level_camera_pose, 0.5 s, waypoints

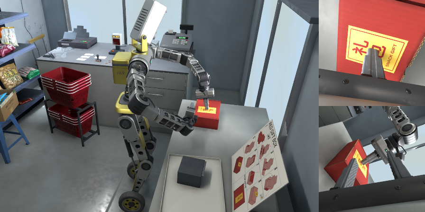R 195 782 1350, 23 1 97, 14 -99 -3, 60. L 315 850 1494, 21 97 -10, -95 23 23, 0. Base. Camera 1801, 1 49 87, 100 -1 0
R549696588523501597514401497060 L579713624521597490405523523000 B500500500

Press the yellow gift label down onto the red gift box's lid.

R549696588523500597514401497060 L578711624521597490405522523000
